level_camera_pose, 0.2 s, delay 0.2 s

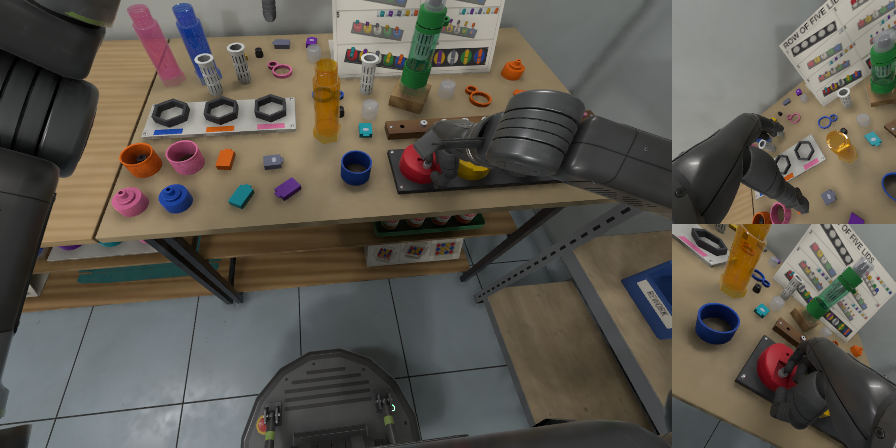R 183 388 342, -1 100 7, -10 -7 99, 12, tips 17 28 107, 17 66 108, 6 44 74, -10 40 66, -22 39 59. L -82 154 438, 0 100 0, 10 0 -99, 96, tips 15 12 123, 21 -106 124, 4 -106 125, -13 -107 122, -28 -104 102. Base. Camera 1232, 2 86 50, 100 -2 0
R546597335499600507490493599012t500500500i500500500m500500500r500500500l500500500 L479539360500600500510500401096t500500500i500500500m500500500r500500500l500500500 B500500500

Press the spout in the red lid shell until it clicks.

R546600335499600506489494599012i500501501
